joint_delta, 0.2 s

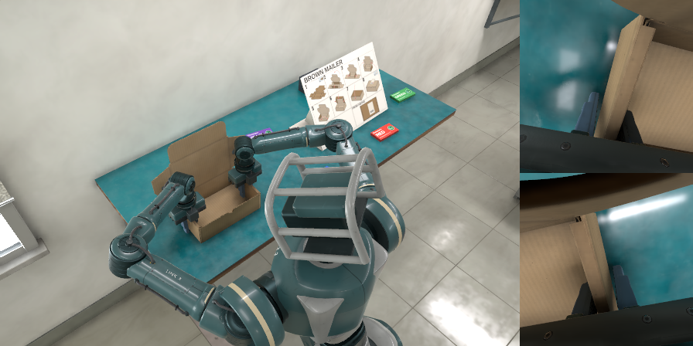R joints 100 29 -104 89 100 -82 57, 502 -125 19, -1 0 -100, 0 -100 0, 21. L joints 103 27 -107 90 102 -79 59, 495 110 18, 0 0 -100, -1 -100 0, 23. Torso joints 247. Base. Camera -300 463 1128, 54 -44 -71, -63 -78 0

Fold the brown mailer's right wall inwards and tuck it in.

R500500500500499500499510 L500499500500500500501508
